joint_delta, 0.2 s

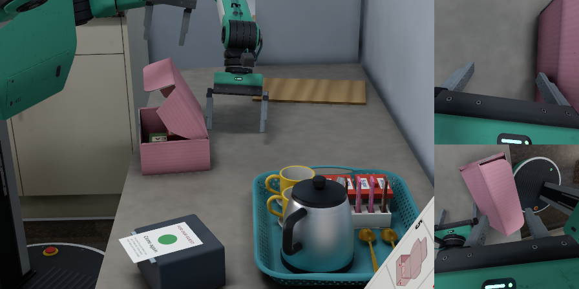R joints 119 16 -96 91 -53 99 -39, 495 -5 1074, -18 -8 -98, -89 -40 20, 64. L joints 98 39 -105 100 102 -55 -9, 613 92 847, 10 -41 -90, -92 -38 7, 110. Torso joints 509. Base. Camera 1208 -1266 1460, -39 83 -41, 91 42 -3

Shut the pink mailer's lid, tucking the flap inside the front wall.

R477473482473500512460487 L508507489520473515567500 T501 B500500500
